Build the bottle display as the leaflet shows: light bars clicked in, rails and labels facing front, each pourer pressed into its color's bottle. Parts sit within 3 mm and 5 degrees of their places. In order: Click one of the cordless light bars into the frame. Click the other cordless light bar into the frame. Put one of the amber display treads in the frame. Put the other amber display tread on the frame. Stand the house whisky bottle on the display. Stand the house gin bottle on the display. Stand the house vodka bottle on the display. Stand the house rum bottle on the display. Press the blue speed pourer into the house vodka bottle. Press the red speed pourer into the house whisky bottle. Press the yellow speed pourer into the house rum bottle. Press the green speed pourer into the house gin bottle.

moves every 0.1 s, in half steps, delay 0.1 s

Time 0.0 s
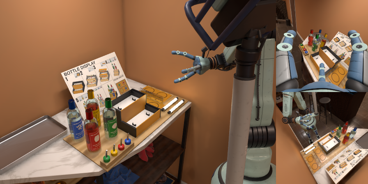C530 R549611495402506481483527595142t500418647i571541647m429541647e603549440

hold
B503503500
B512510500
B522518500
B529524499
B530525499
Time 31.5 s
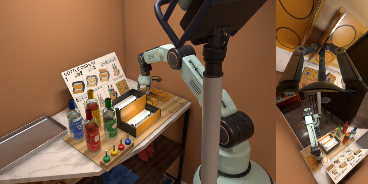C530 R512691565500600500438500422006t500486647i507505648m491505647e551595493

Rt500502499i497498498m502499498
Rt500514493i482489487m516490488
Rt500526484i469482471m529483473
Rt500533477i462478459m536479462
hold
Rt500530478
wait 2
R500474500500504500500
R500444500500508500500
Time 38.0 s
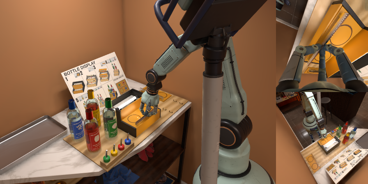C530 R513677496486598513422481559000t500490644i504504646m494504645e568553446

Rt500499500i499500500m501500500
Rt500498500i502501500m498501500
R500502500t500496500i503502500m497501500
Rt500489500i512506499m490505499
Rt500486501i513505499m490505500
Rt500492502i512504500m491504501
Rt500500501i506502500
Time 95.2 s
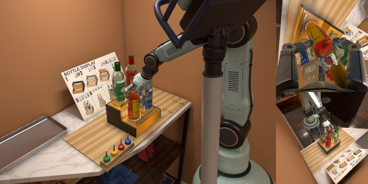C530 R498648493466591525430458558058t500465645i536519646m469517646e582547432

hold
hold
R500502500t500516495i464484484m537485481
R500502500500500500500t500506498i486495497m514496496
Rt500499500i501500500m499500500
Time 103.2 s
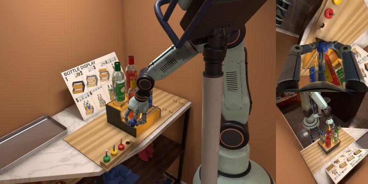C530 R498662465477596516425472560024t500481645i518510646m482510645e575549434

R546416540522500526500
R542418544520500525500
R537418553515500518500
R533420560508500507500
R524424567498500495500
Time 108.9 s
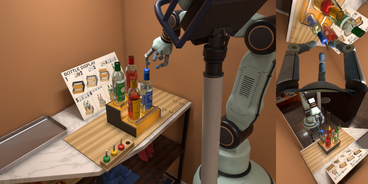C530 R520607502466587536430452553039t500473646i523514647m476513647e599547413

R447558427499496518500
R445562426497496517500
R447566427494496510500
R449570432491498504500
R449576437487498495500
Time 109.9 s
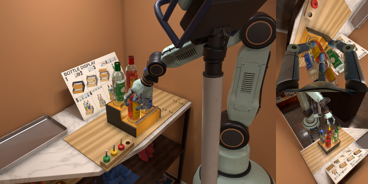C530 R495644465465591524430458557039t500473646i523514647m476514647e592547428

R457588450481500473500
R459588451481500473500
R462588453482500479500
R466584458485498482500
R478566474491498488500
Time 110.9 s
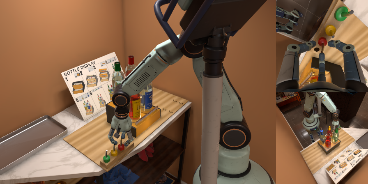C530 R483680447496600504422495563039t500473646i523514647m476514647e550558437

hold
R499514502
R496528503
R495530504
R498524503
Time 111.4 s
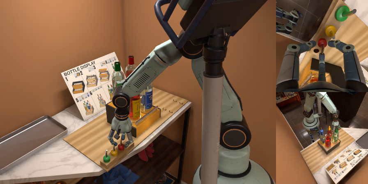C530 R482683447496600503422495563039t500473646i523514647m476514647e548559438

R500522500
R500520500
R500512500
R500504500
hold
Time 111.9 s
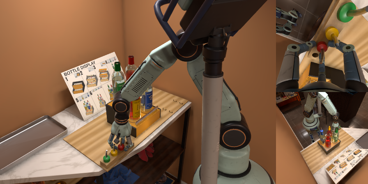C530 R482688448496600503422495563039t500473646i523514647m476514647e544561439

hold
Rt500504501i495497500m505497500
hold
Rt500505500i495496499m505497499
Rt500506500i495496500m505497500
Rt500506500i499499500m503499500
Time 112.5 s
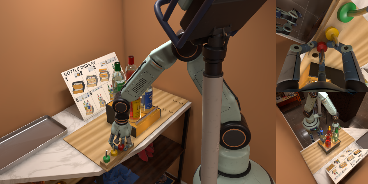C530 R482689448496600503422495563030t500477647i519512647m480511647e544561438

Rt500513494i484491492m516491492
Rt500524486i469482478m530483478
Rt500532477i460477464m539477464
Rt500532479i461478466m538477467
Rt500531480m536477469
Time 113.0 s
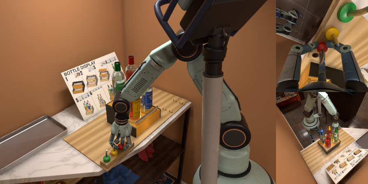C530 R482689448496600503422495563024t500481646i518510646m484511645e544561438

Rt500530481
Ri460479466
hold
R500496500
R500474500
R502446501
R503418504
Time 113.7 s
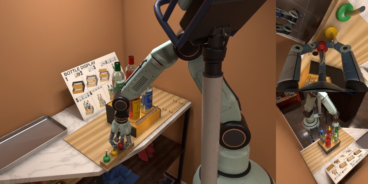C530 R482685448496600503422495563024t500481645i518510646m484511645e545560438

R504404509502500501500
R505398519505500507500
R507400529509500512500
R510402543512500516500
R513406551513500517500
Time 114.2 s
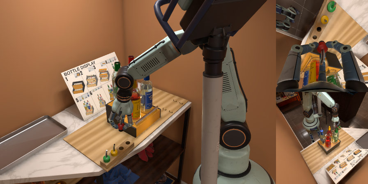C530 R483658453489599508423486562024t500481645i518510646m484511645e563552435

R512412555515500518500i460480466m535476469
R512414557516500520500
R512414560516500520500
R513414562516500520500
R514420565516500520500
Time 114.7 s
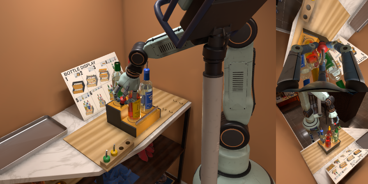C530 R485634469470593521427464559024t500481645i518510646m484511645e582547432

R514422570516500520500
R513426574513500517500
R513430579509500512500
R515438584503500502500
R514444588498500492500
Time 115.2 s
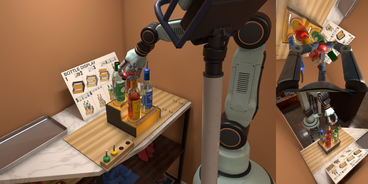C530 R488614490456585529434448554024t500481645i518510646m484511645e591546427

R511452587489500482500i459481466m535476469
R508460583484502475500
R507468582481502469500
R507474582479500468500
R508478583480500470500
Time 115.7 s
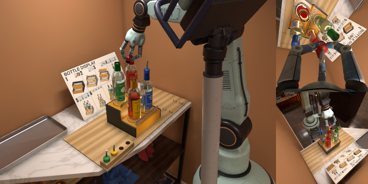C530 R491602512475595517425470559024t500481645i517511646m483510645e574550440

R509482578482500471500
R508488564486500476500
R505496544489502482500
R502498522
hold
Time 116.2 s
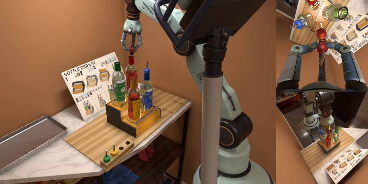C530 R494598529495600503421494562024t500481645i517511646m483510645e552567465

R501500498501500498500
hold
R497504501
R495512504
R493520508
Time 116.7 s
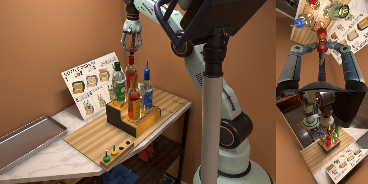C530 R493599529496600503421495562024t500481645i517511646m483510645e550569467

R494524506
R498524503
R500522500
R500524500
R500522500
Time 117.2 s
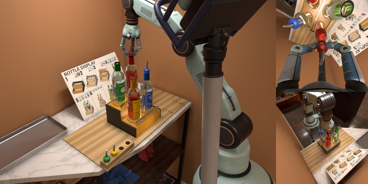C530 R493605530496600503421495562024t500481645i517511646m483510645e551568466

R499520502
R499522502
R499528502
R498528503t500529481i464476468m538478468
hold
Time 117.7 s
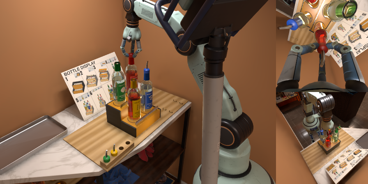C530 R493607529495600504421494561023t500483644i516513645m482511645e553566464

hold
hold
R498520503
R498512503
R499504502
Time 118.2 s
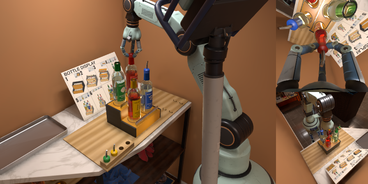C530 R493607530495600504422494562023t500482644i517512645m483511645e553566464

R500500500
R500500500
R500500500
hold
hold
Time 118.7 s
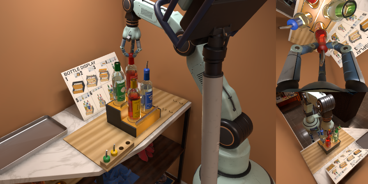C530 R493607530496600503422495562024t500482645i517511645m483511645e552567465

Rt500516492i479487488m521487488
Rt500501500i499500500m501500500
Rt500498500i501501500m498501500
Rt500496500i503502500m497502500
hold
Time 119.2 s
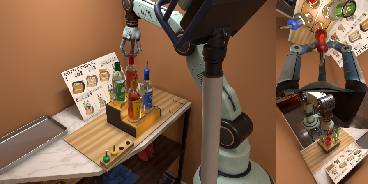C530 R493607530496600503421495562029t500479645i519513646m481512646e552567465

hold
hold
Rt500499500i502500500m498500500
Rt500497501i503500500
Rt500497501m498501500
Rt500497501
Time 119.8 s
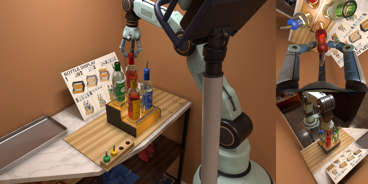C530 R493607530496600503421495562035t500475646i522513646m478513646e552567465

Ri501500501m499501501
hold
R501486498503500504500
R504462497510500510500
R513448489519500515500
R523450479523500520500
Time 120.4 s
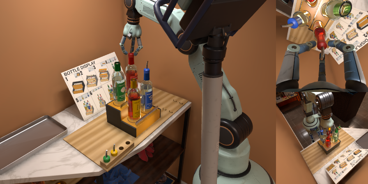C530 R493602530491599508422488561039t500473646i524514647m477514647e554565463

R533458470526500524500
R537464468529502526500
R533476461527502525500
R524492449522500522500
R509514436514498520500
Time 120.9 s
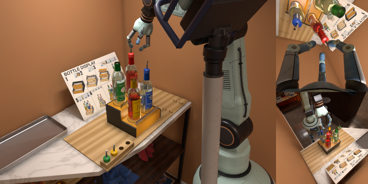C530 R501592522470590532429457555039t500473646i524513647m477514647e576549440

R488538424506498515500
R474556419499498513500
R469562416498496512500
R470562414498496512500
R472564415498498512500
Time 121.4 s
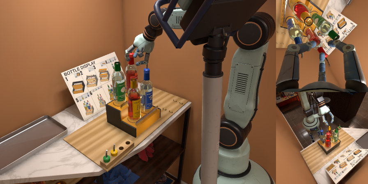C530 R496604500457583535434445551039t500473646i524513647m477514647e591546425

R473568418495498509500
R471570422493496505500
R471572426491496500500
R471576426489498491500
R471578429487500486500
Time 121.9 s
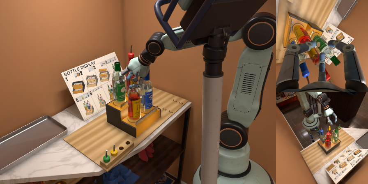C530 R489623478453583530436444553039t500473646i524513647m477514647e596546425

R474580432487500483500
R473580434486498480500
R474582437484498480500
R473586439483500477500
R474586440483500477500
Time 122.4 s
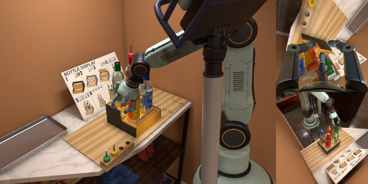C530 R482645460469593520428463559039t500473646i524513647m477514647e582547432

R475586438485500478500
R475584438485500478500
R474584440486500480500
R477586443487500483500
R482574458489500487500
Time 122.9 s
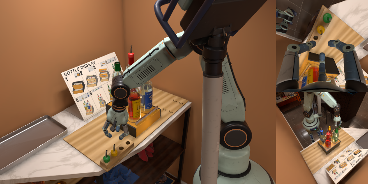C530 R477669443490599508423487562039t500473646i524513647m477514647e557554434

R490558476492500491500
R497536494
R500514500498500499500
hold
R500500500
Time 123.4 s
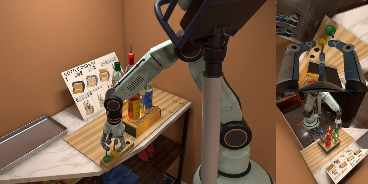C530 R475680438496600503422495563039t500473646i524513647m477514647e545560434

hold
R499508502
R496520503
R496528503
R496526503
R499524502
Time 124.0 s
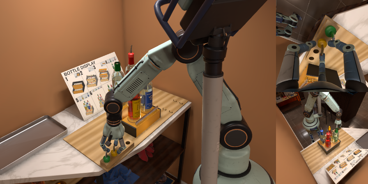C530 R475684438496600503422495563039t500473646i524513647m477514647e542561435

R500522500
R500516500
R500508500
hold
hold
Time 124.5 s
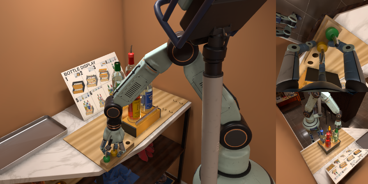C530 R475688438496600503422495563039t500473646i524513647m477514647e539563435

hold
Rt500504501i495497500m505497500
hold
Rt500505500i495497500m505497500
Rt500506500i495497500m505497500
Rt500506500i499500500m501499500
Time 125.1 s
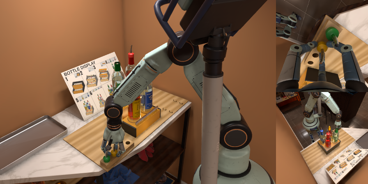C530 R475688438496600503422495563030t500477647i520511647m480512647e539563435

Rt500506498i491495496m508495496
Rt500518490i475486485m524486485
Rt500529481i463478470m537478470
Rt500532478i460477465m540477465
Rt500531480i461478466m540478466
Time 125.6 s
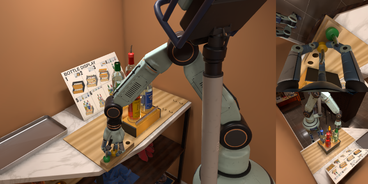C530 R475688438496600503422495563024t500481646i518510646m482510646e539563435

Rt500530480
Rt500529481
hold
R500484500
R500458500
R504430505503500504500
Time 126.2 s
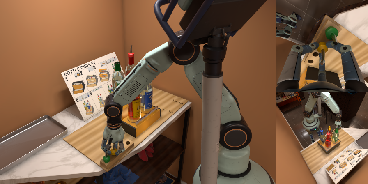C530 R475686438496600503422495563024t500482645i518510646m482511646e540563435

R508408511504500509500
R513398521507498513500
R518398533511498518500
R523402541512500523500
R526402544513500526500
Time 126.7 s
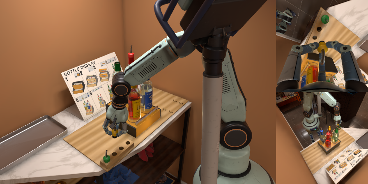C530 R477661444483598509423481561024t500482645i518510646m482511646e559553434

R526402547515500527500
R525404549514500528500
R526408551515500527500
R528412557514500524500
R530418565510500519500m540479466
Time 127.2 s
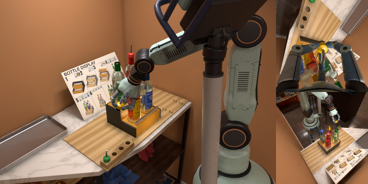C530 R483634458459589520431455557024t500482645i518510646m482511646e587547430

R536426575
R533438576499500493500
R524456567492500477500
R519470556486500467500
R518478554484500463500
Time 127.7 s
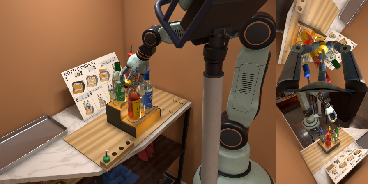C530 R491618477462591518429459557024t500482645i518510646m482511646e594546426

R520482555484502463500i460478465m540479466
R519488556484502463500
R515492550485500469500
R512496536490500476500
R508498523495502484500
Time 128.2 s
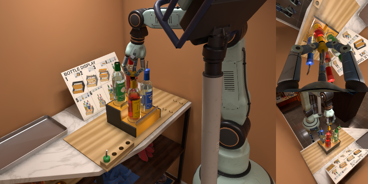C530 R496613491491599505422490561024t500482645i518510646m482511646e576549436

R504500509498502492500
hold
hold
hold
hold
R496514503
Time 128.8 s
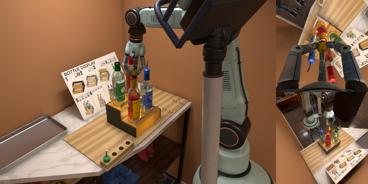C530 R497613492496600503422495562024t500482645i518510646m482511646e572550439

R495526504
R495528504t500528482i459479465m541479466
R499524502
R500524500
R500524500
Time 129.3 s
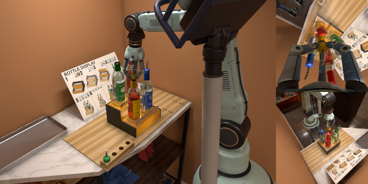C530 R497620493496600503422495562024t500482645i518511646m482511646e571551440

R500524500
R500526500
R499526502t500529481i461477467m538476467
hold
hold
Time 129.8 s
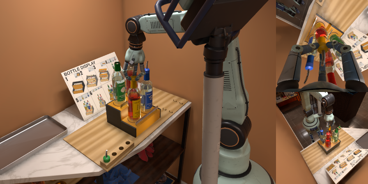C530 R497621493495600504422493562023t500483644i518511646m482511646e571550440

R499518502
R499510502
R499504502
R500500500
R500498500
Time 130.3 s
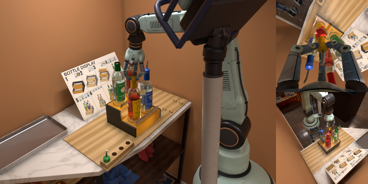C530 R497621493496600503422494562023t500482645i518510646m482510646e571551440

hold
hold
Rt500523487i469482478m531482478
Rt500508497i488493495m512493495
Rt500499500i501500500m499500500
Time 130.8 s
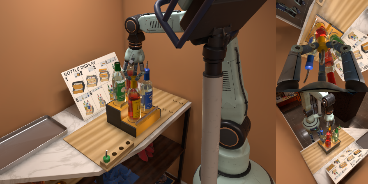C530 R496621493496600503422495562024t500482645i518510646m482510646e571551440

Rt500497500i502502500m498501500
Rt500496499i504502499m496502499
hold
Ri502501500m498501500
Rt500498501i502501501
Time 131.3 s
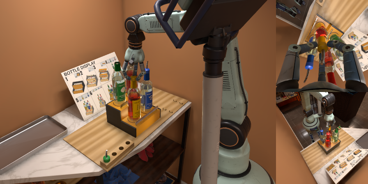C530 R497621493496600503422495562034t500477645i522512646m478513646e571551440

Rt500497502i501501501m499501501
hold
Rt500498501
hold
Rt500499500
R501496498502500501500
R504476497505500507500
R507454495510500515500
R520448486518500521500
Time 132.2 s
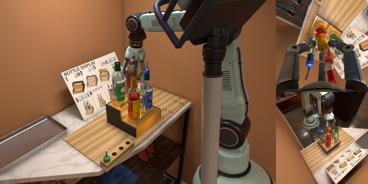C530 R497618493492600506422490562038t500473647i523513647m477513647e573550439

R530454476522500526500
R537462468524500530500
R536470465524500530500
R524490458518500529500
R507512451513498526500
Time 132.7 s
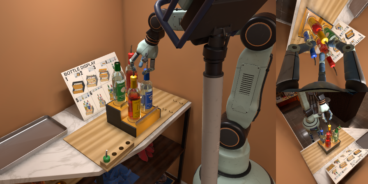C530 R504607486467591526429458556038t500473647i523513647m477514647e596546423

R483540445507498520500
R463564440500498516500
R453576437495496513500
R453578437495496513500
R453578437495496513500
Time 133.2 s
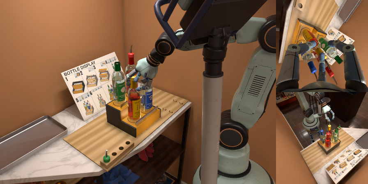C530 R497621470452583528436445554038t500473647i523513647m477514647e607547421

R454578435493496508500
R451578436491498500500
R449578437490498490500
R450576438487498479500
R449574439484500471500
